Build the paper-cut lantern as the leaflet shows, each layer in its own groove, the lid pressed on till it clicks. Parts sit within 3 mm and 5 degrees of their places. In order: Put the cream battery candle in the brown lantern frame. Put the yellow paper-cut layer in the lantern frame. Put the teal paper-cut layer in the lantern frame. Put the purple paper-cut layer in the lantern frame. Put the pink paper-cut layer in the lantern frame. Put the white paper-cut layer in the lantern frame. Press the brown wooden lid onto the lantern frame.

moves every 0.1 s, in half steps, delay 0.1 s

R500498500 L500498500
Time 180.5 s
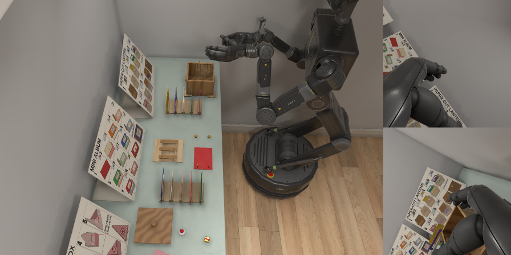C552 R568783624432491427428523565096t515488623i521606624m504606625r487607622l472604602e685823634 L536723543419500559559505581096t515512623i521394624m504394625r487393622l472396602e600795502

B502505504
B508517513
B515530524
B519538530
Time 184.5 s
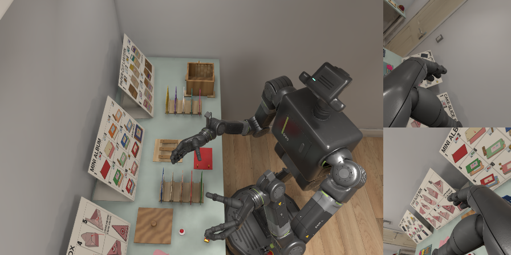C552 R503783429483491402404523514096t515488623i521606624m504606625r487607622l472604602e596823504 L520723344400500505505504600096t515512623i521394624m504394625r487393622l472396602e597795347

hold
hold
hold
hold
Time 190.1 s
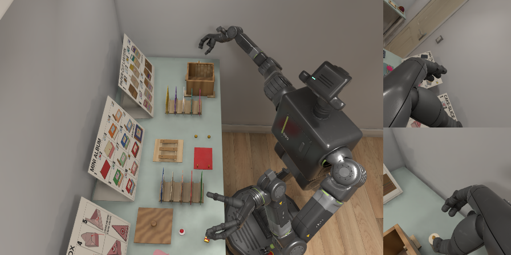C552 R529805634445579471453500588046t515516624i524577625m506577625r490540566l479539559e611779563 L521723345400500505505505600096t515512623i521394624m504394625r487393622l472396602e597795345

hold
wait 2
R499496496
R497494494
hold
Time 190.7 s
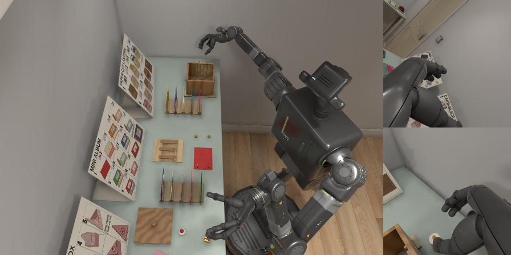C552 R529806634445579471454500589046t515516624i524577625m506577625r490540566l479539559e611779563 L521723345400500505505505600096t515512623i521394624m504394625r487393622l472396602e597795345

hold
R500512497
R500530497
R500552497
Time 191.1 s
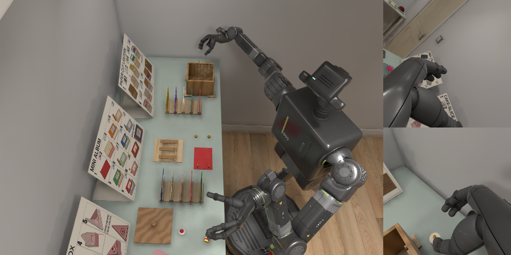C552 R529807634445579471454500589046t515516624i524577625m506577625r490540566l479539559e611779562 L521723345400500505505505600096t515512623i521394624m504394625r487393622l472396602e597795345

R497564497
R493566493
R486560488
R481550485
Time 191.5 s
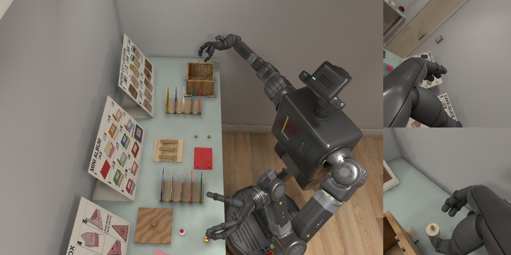C552 R528820633445579471453500588046t515516624i524577625m506577625r490540566l479539559e609784560 L521723345400500505505505600096t515512623i521394624m504394625r487393622l472396602e597795345

R476540484
R476532487
R480524488
R489512491
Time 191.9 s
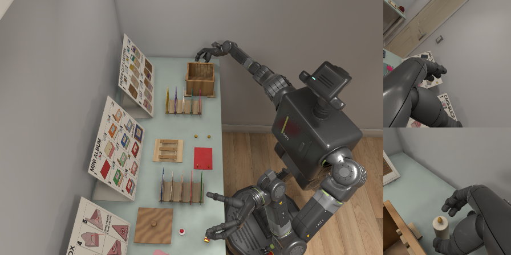C552 R524829631445579471453500588046t515516624i524577625m506577625r490540566l479539559e605788558 L521723345400500505505505600096t515512623i521394624m504394625r487393622l472396602e597795345

hold
hold
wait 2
Rt500503500i500497500m500497500
Rt500505500i500495500m500495500
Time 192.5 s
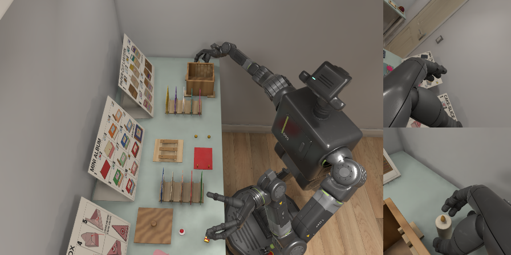C552 R523830630445579471454500589046t515516624i524577625m506577625r490540566l479539559e604789558 L521723345400500505505505600096t515512623i521394624m504394625r487393622l472396602e597795345

Rt500505500i500495500m500495500
Rt500505500i500495500m500495500
Rt500504500i500495500m500495500
Rt500504500i500495500m500495500
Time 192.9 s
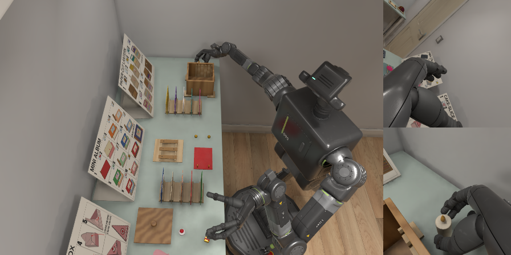C552 R523830630445579471454500589036t515521624i524572625m506572625r490540566l479539559e604789558 L521723345400500505505505600096t515512623i521394624m504394625r487393622l472396602e597795345

Rt500504500i500495500m500495500
Rt500504500i500495500m500495500
Rt500505500i500495500m500495500
Rt499500500i500495500m500499500
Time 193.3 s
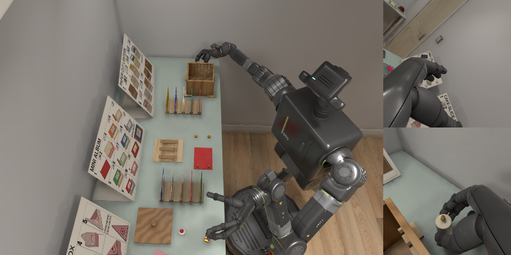C552 R523830630445579471454500589025t515525625i524566625m506566626r490540566l479539559e604789558 L521723345400500505505505600096t515512623i521394624m504394625r487393622l472396602e597795345

Rt500502500i500499500m500499500
Rt500510498i499496499m500495498r500501499
Rt502519495i499493498m500492497r500500497l501500497
Rt501517495
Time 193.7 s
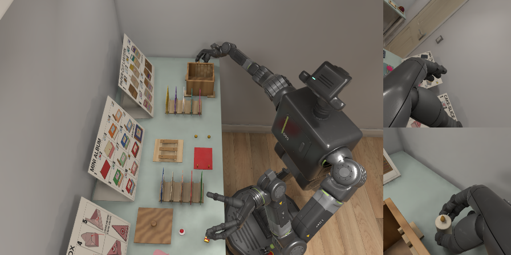C552 R523830630445579471454500589023t515526625i524563626m506564626r490540565l479539559e604789558 L521723345400500505505505600096t515512623i521394624m504394625r487393622l472396602e597795345

R499496499t501517495i499491497m500491497r500500497
R499484499r500500497l501501497
R499464499t501517495m499490496
R500436497t502518495r500500497e521476513
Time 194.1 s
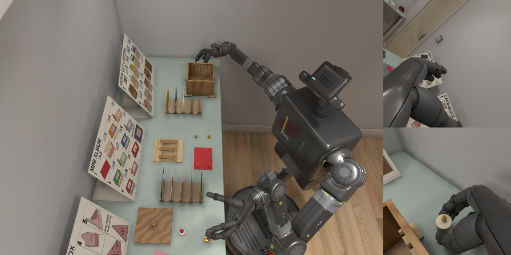C552 R523829631445579471454500589021t515528624i524563625m507564626r490540561l479540555e604788558 L521723345400500505505505600096t515512623i521394624m504394625r487393622l472396602e597795345

R499412496r500501497l500500498
R499396496m500490496l500500498
R499394496t502519494i498491497r500501498l500500498
R497390494500502500500t502521494i498490497m500489496r500501498l500501498
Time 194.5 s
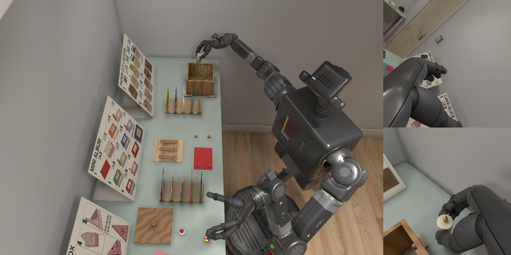C552 R523814630445579472454500589021t515528624i524562625m506564625r490540559l479540553e609783561 L521723345400500505505505600096t515512623i521394624m504394625r487393622l472396602e597795345

R495394486500504500500t502522493m500488495
R490414463500514500500r500501499
R482436440500526500500r499501499l500501499e520514489
R478464425500534500500e516532482
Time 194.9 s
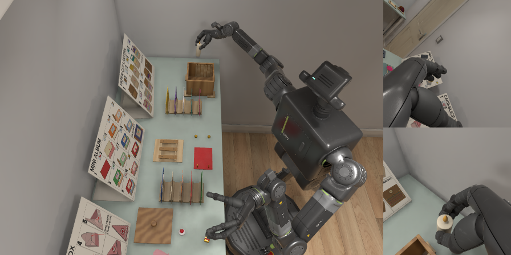C552 R522792626444579476460500592020t515528624i524562625m507564625r490541557l478541551e613777564 L521723345400500505505505600096t515512623i521394624m504394625r487393622l472396602e597795345

R475484419500536500500
R474498417499536499500
R472498419499536501500
R475506422499534501500
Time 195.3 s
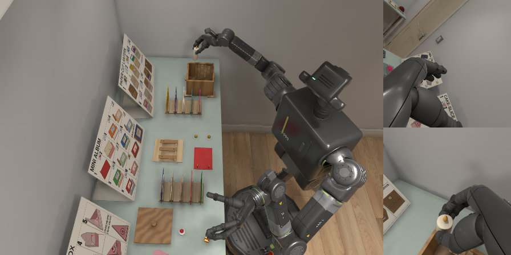C552 R517789610439579491485500599020t515528624i524562625m507564625r490542556l478542551e616783560 L521723345400500504504505600096t515512623i521394624m504394625r487393622l472396602e597795345

R478514430499530501500
R486524453500520500500
R492526477500510500500
R499518493
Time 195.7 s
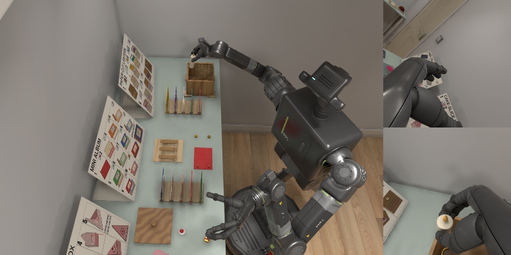C552 R513792600438578502503499600020t515528624i524562625m507564625r490542556l478542551e612787558 L521723345400500505504505600096t515512623i521394624m504394625r487393622l472396602e597795345

R500506497
hold
hold
R497502497500500494500
R497506497502500490500
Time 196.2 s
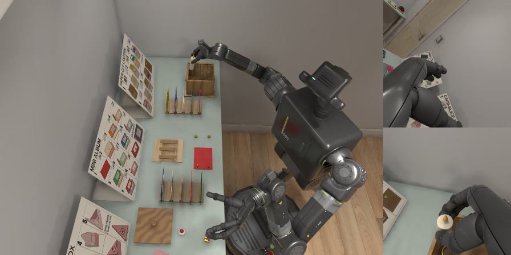C552 R513795599438578503504500600020t515528624i524562625m507564625r490542556l478542551e613789557 L521723345400500505505505600096t515512623i521394624m504394625r487393622l472396602e597795345

R496514498503500486500e493480513
R496524498503500483500
R497538497503500486500
R499554496
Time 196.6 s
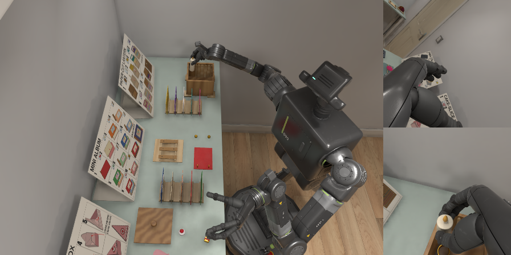C552 R512797599444583504504498600020t515528624i524562625m507564625r490542556l478542551e611785559 L521723345400500505505505600096t515512623i521394624m504394625r487393622l472396602e597795345

R499562496
R499564499t503522493m499488495r500501500e509516489
R499562499500500500500
R500560497
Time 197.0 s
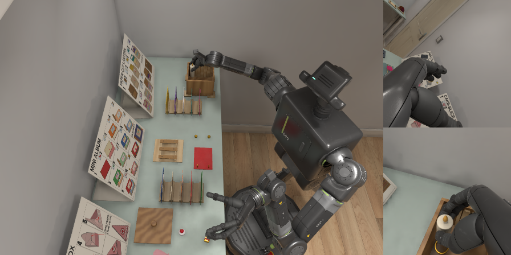C552 R512809599448585504504497600020t515528624i524562625m507564625r490542556l478542551e612789557 L521723345400500505505505600096t515512623i521394624m504394625r487393622l472396602e597795345

R500550497
R500536497
R500518497
hold
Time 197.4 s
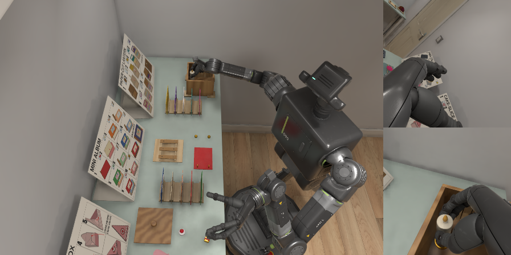C552 R512822599448585504504498600020t516528624i524562625m506564625r490543556l478542550e613792554 L521723345400500505505505600096t515512623i521394624m504394625r487393622l472396602e597795345

hold
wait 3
R500502497
R500506497503500500500
R500510497
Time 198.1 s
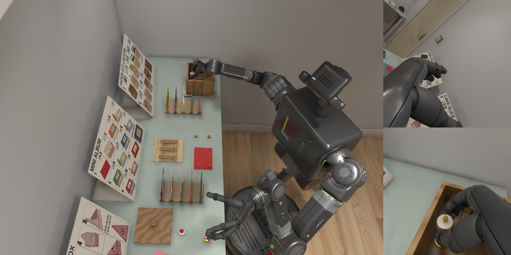C552 R512823599448585504504498600020t516528624i524562625m506564625r490543556l478542550e613793554 L521723345400500505505505600096t515512623i521394624m504394625r487393622l472396602e597795345

R500508497
R500508497
R500510497
R500510497e501498501
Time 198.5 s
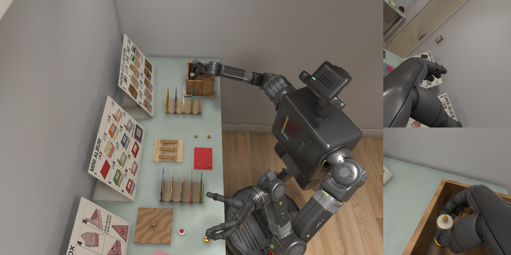C552 R512825599448585505504496600020t516528624i524562625m506564625r490543556l478542550e613794553 L521723345400500505505505600096t515512623i521394624m504394625r487393622l472396602e597795345

R499510499
hold
R500498497
hold
